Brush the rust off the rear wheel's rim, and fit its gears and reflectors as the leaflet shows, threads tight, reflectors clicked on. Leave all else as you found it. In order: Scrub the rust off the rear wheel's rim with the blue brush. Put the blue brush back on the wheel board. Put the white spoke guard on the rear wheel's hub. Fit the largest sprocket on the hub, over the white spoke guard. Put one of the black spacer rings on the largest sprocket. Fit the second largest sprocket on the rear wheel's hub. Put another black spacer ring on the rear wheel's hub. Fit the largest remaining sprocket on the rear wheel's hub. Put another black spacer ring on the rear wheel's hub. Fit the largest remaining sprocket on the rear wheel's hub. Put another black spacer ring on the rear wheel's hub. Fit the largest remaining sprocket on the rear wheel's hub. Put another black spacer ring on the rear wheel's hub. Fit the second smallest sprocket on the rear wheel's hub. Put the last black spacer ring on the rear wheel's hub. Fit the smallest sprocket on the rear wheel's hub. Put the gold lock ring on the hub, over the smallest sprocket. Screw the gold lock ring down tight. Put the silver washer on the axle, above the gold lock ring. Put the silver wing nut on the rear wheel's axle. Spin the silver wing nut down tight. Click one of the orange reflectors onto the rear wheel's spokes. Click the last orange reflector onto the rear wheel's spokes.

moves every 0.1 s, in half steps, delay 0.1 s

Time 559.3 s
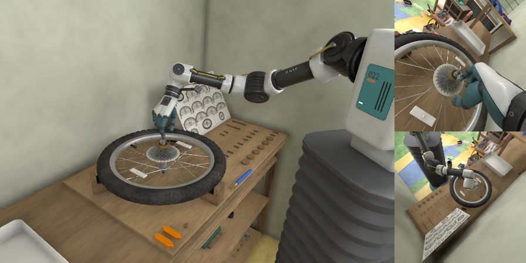C527 R476627504500600500454500411030t515515624i515576625m506543574r490540566l478539560e562579506

R530496484500480500500i501498500
R524496475500478500500i501499500
R510496468500476500500i501501501
R495496462500476500500i500503501
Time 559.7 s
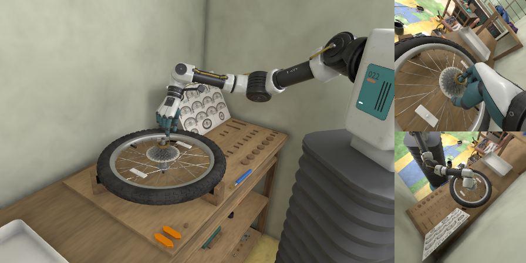C527 R481627501500600500467500406029t515515624i516573625m506543574r490540566l478539560e563580506

R480496467500476500500i500504501
R471498473500474500500i500505500
R468498481500478500500i499506500
R475496488500482500500t500505500i499496500
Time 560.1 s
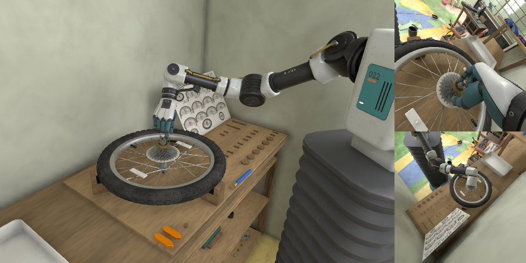C527 R477628495500600500485500401029t515515624i516574626m506543574r490540566l478539560e551579495

R486494492502490500500t500512500i499496500
R496494491i499495500
R501496492t500504500i499494500
R501496494t500503500
